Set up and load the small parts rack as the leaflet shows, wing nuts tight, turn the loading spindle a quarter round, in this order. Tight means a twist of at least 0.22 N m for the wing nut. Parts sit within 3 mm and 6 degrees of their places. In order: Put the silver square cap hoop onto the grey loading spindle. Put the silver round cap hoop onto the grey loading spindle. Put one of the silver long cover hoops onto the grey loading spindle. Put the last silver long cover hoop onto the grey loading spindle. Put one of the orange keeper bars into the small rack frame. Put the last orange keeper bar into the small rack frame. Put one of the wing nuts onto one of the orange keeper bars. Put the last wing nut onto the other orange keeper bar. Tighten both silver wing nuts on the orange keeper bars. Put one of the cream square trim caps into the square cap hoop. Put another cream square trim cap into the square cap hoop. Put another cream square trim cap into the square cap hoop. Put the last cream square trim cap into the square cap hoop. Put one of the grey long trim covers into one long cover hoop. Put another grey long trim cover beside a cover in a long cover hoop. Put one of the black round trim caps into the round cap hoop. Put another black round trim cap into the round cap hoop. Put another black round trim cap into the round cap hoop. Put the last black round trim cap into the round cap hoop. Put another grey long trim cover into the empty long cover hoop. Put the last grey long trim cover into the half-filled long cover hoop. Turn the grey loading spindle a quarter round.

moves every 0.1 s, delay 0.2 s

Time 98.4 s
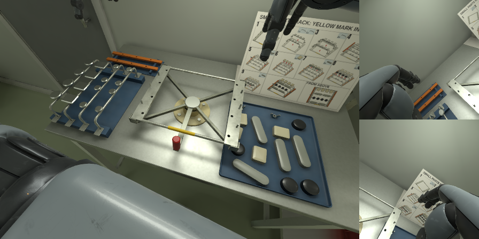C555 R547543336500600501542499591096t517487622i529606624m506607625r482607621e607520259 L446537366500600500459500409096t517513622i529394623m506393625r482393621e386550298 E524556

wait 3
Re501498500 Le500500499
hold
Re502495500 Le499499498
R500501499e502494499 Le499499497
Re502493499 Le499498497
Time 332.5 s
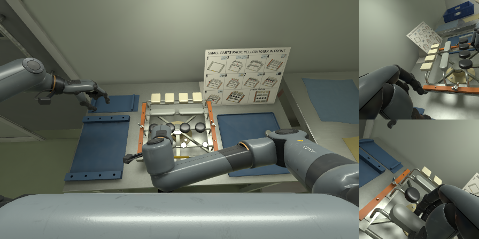C560 R480641309501600501496499600027t517524624i525568625m506568625r487541558e571599288 L416628346523597489424511435024t517482624i526426625m506456575r487460566e371553256 E500560

R499503500501499500500
R499505500502499499500
R500507500
R500507500
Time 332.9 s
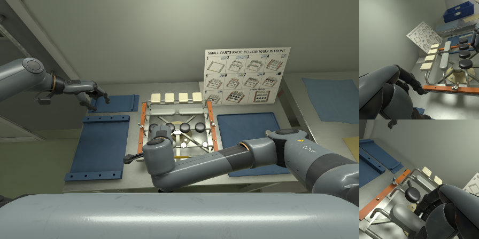C560 R480642309501600502495498600027t517524624i525568625m506568625r487541558e571599288 L416628346523597489424511435024t517482624i526426625m506456575r487460566e371553256 E500560

R500508500
R500508500
R500505500500499500500
R500502500
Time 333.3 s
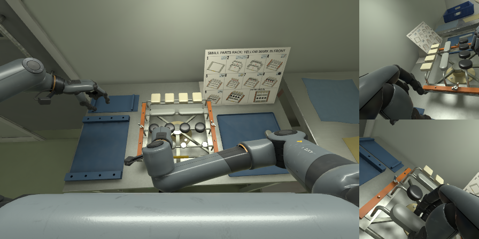C560 R480645309502600503495497600027t517524624i525568625m506568625r487541558e570600287 L416628346523597489424510435024t517482624i526426625m506456575r487460566e371553256 E500560

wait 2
Rt500504499i500498499m500498499
R500499500t500499500i500499500m500499500
Ri500501500m500501500
Rt500499500i500502500m500502500
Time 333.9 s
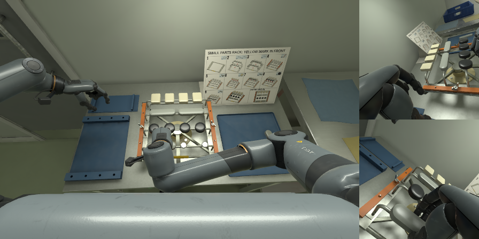C560 R480646309501600503494497600028t517524624i525568625m506568625r487541558e571600287 L416628346523597489424511435024t517482624i526426625m506456575r487460566e371553256 E500560

Rt500498500i500503500m500503500
R500499499t500497500i500503500m500503500
R500493499t500496500i500505500m500506500r500499503
R502487500500501500500r500499505
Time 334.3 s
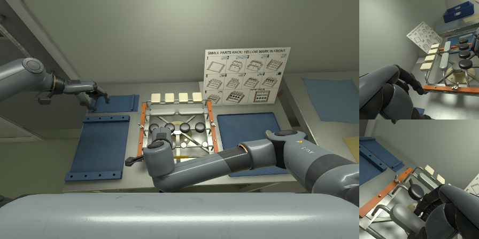C560 R480646309502600503495497600032t517522624i526570625m506570625r487541558e571600287 L416628346523597489424511435024t517482624i526426625m506456575r487460566e371553256 E500560

R508479502500503500500t500499500r500499506e505495504
R518475503500505500500r500500505e512493502
R535482505500510500500r500500504e525494494
R550494507500514500500e536495486
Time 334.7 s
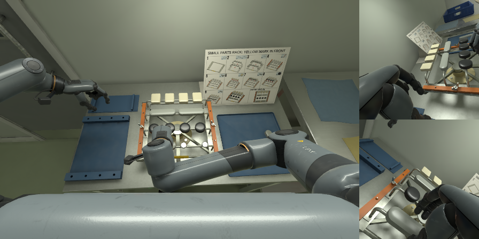C560 R481641309501600503497497600040t517518624i526574625m506575625r487540563e571599288 L416628346523597489424511435024t517482624i526426625m506456575r487460566e371553256 E500560

R559502509499517500500e543493480
R563506510499519500500e544490476
R564507510500519500500e543486473
R562508509500518499500e541483473
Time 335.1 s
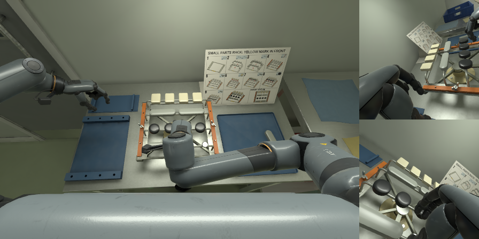C560 R500637312501600502515498599040t517518624i526575625m506575625r487540566e586596283 L416628346523597489424511435024t517482624i526426625m506456575r487460566e371553256 E500560

R562508509500519499500e537480473
R562509509500519500500e534477473
R562514509500518500500e530476473
R559519509500517499500e524478476
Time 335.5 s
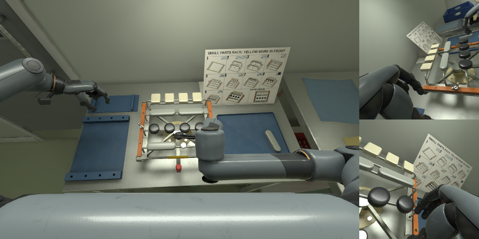C560 R527640316501600501542498591040t517519624i526575625m506575625r487540567e604589271 L416628346523597489424511435024t517482624i526426625m506456575r487460566e371553256 E500560

R559523509500518499500e519480479
R558524509500517500500e515482482
R558525509500517500500e513484484
R558525508500517500500e509486488
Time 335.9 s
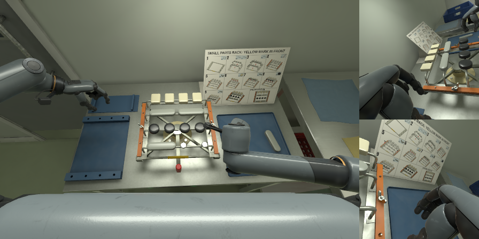C560 R553647320501600501565499576040t517519624i526575625m506575625r487540567e615579260 L416628346523597489424511435024t517482624i526426625m506456575r487460566e371553256 E500560

R558525508500517500500e506489491
R559525508500517500500e504492493
R558525508500517500500e502496496
R558525508500517499500e501499498
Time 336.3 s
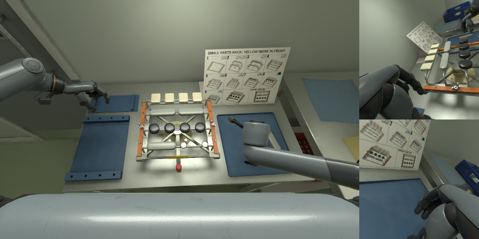C560 R579658323501600500582499558040t517519624i526575625m506575625r487540567e619573254 L416628346523597489424511435024t517482624i526426625m506456575r487460566e371553256 E500560

R555524508501517499500
R552522508501516500500
R540517505500512500500
R526511504500508500500
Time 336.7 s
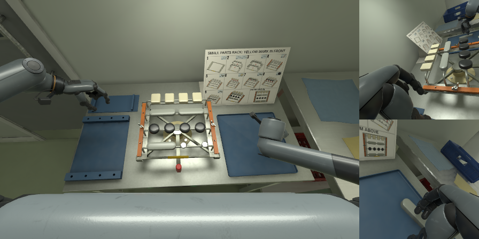C560 R603669327501600500594499535040t517519624i526575625m506575625r487540567e620572253 L416628346523597489424511435024t517482624i526426625m506456575r487460566e371553256 E500560

R511505502
hold
hold
hold
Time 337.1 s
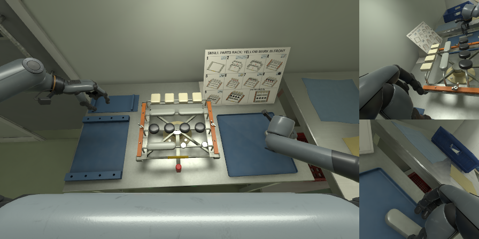C560 R616674329500600500597500523040t517519624i526575625m506576625r487540567e618575254 L416628346523597489424510435024t517482624i526426625m506456575r487460566e371553256 E500560

R501504499
R502510499
R501513500
R500513500
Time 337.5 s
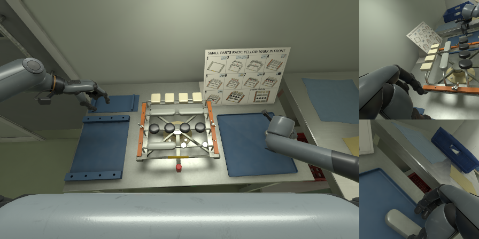C560 R616674329501600500597499523040t517519624i526575625m506576625r487540567e619575254 L416628346523597489424511435024t517482624i526426625m506456575r487460566e371553256 E500560

R499511500
R499509499
R500505500
hold
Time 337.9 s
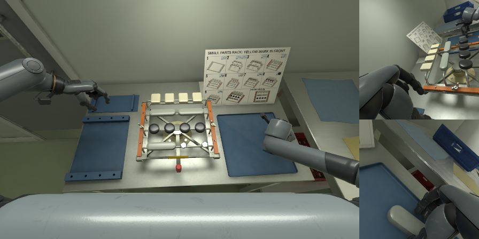C560 R616680329500600500597500523040t517519624i526575625m506576625r487540567e617579254 L416628346523597489424510435024t517482624i526426625m506456575r487460566e371553256 E500560

hold
hold
Rt500505500i500495500m500495500
hold
Rm500495500
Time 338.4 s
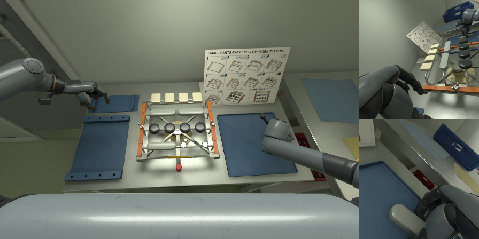C560 R617681329501600501597499523040t516518624i526575625m506575625r487540567e616579255 L416628346523597489424511435024t517482624i526426625m506456575r487460566e371553256 E500560

Rt501505500i500495500m500495500
Rt501505500i500495500m500495500
Rt501506500m500495500
Rt501501500m500495500
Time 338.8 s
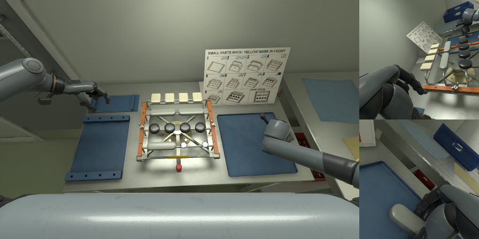C560 R616681329500600501597500523031t516521624i525569625m506569625r487540567e617579255 L416628346523597489424511435024t517482624i526426625m506456575r487460566e371553256 E500560

Rt501505499m500499499
Rt501509498i500497499m500498498r500500497
Ri500498499m500499499
R500498499t501510498i500497499m500497499r500500497
R500492499m500496499r500500497e504492501
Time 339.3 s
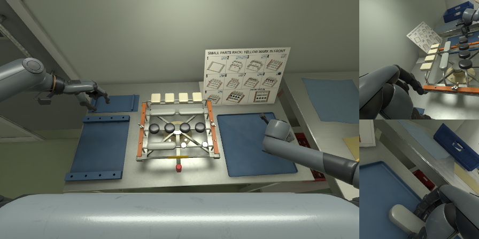C560 R617681329500600501597500523028t517522624i525567625m506567624r487540565e616579255 L416628346523597489424511435024t517482624i526426625m506456575r487460566e371553256 E500560

R494481499500498500500
R482469497500493500500
R467465494500487500500t500508499i500495499r500500497
R453468491500482499500
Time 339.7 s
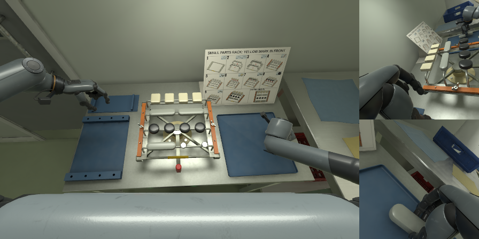C560 R614675328500600500597500525027t517523623i525567624m506567625r487540562e618576254 L416628346523597489424510435024t517482624i526426625m506456575r487460566e371553256 E500560

R444472489500479500500e504488498
R440474489499477500500r500501499e503491501
R440474490499477500500e501496502
R440474489500477501500e499501502
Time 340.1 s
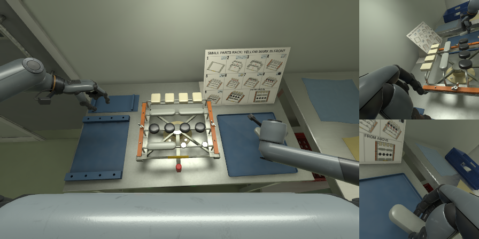C560 R594662325501600501586499551027t516523624i525567624m506567625r487540559e621569252 L416628346523597489424511435024t517482624i526426625m506456575r487460566e371553256 E500560

R440474489500477501500e498504505
R439474489500477500500e497508508
R439474489500476500500
R440476489499477501500
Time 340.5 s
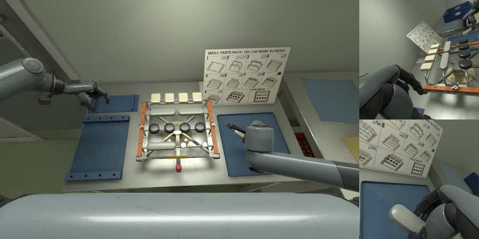C560 R567650320501600501564499577027t516523624i525567624m506567625r487541559e621569253 L416628346523597489424510435024t517482624i526426625m506456575r487460566e371553256 E500560

R438481488499476501500
R437488488500476500500e481526522
R436494489500475500500e477527526
R437498489500476501500e474527525
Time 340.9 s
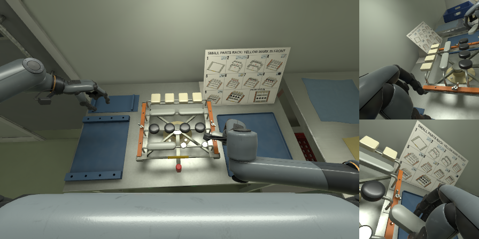C560 R541641315501600501533499594027t516523624i525567624m506567625r487541559e617576258 L416628346523597489424510435024t517482624i526426625m506456575r487460566e371553256 E500560

R447501490500480501500e475522521
R463502492500486500500
R479502495500491501500
R492502498
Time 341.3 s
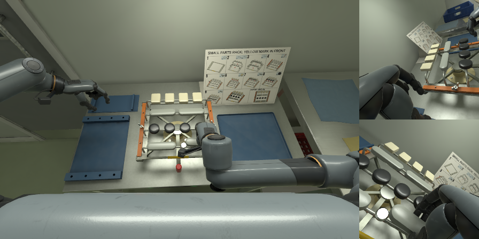C560 R517641310501600501502499600027t516523624i525567624m506567625r487541559e606588269 L416628346523597489424510435024t517482624i526426625m506456575r487460566e371553256 E500560

hold
hold
hold
R500502501
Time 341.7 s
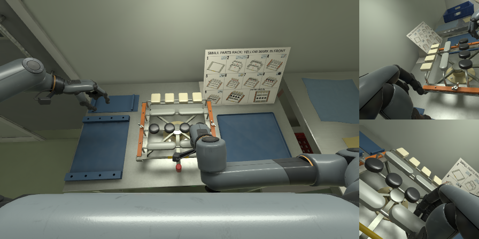C560 R513641310501600501496499600027t516523624i525567624m506567625r487541559e603590271 L416628346523597489424510435024t517482624i526426625m506456575r487460566e371553256 E500560

R500504501501500499500
R501506501
R501508500
R501509500
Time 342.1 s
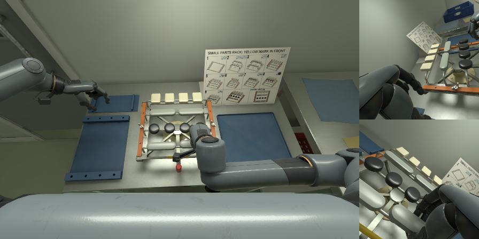C560 R513643310501600502496498600027t516523624i525567624m506567625r487541559e603590271 L416628346523597489424511435024t517482624i526426625m506456575r487460566e371553256 E500560

R500508500
hold
hold
hold
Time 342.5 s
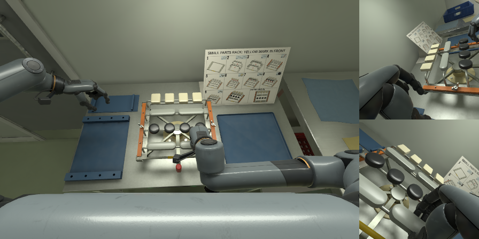C560 R513646310501600502496498600027t516523624i525567624m506567625r487541559e602591270 L416628346523597489424511435024t517482624i526426625m506456575r487460566e371553256 E500560

Rt501504500i500498500m500498500
Rt499500500i500499500m500499500
Rt500499500i500501500m500501500
R500499500t500499500i500502500m500502500
Rt500498500i500503500m500503500
R500499500t500497500i500503500m500503500
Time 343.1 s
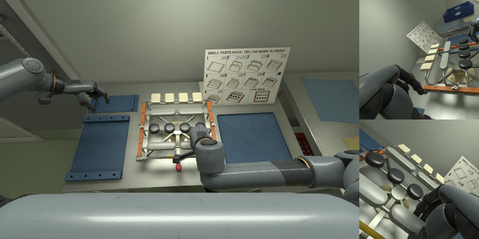C560 R513646310501600502496498600029t516521624i525567625m506567625r487541559e602591270 L416628346523597489424511435024t517482624i526426625m506456575r487460566e371553256 E500560

R501495500t500493500i501509500m500509500r500499503
R503490500t501489500i501513500m500514500r500499505
R513486502t501490500i501513500m500513500r500499506
R526486505500501500500r500500505e522476494
